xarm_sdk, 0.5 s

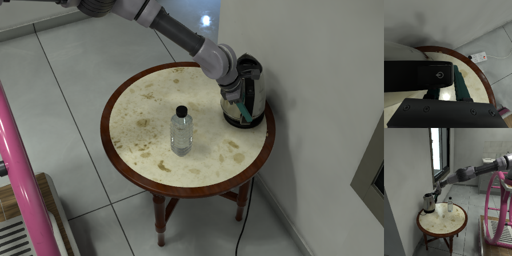R -16 -874 638, -24 -39 -89, -85 53 -1, 23. Camera -922 -209 1898, 57 -29 -77, -43 -90 2
arm.set_servo_cartesian([-15.5, -874.2, 638.2, -179.5, -27.0, -122.3])
arm.set_gripper_position(249)

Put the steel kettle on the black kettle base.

arm.set_servo_cartesian([-19.0, -878.9, 614.5, -176.7, -27.3, -123.6])
arm.set_gripper_position(0)
